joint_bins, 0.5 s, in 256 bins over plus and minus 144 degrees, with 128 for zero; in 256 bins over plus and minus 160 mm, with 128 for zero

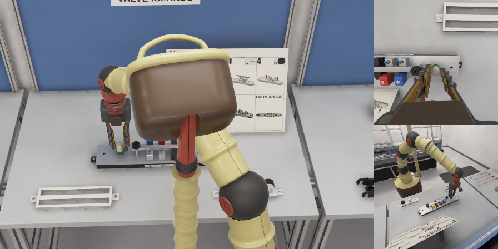R joints -32 21 24 74 0 60 -148, 585 351 84, 0 1 -100, 0 100 1, 28. Torso joints 124. Base. Camera -616 262 1386, 69 -8 -72, -10 -99 1

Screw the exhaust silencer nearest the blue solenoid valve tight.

128 128 128 128 128 128 116 27 128 128 128 128
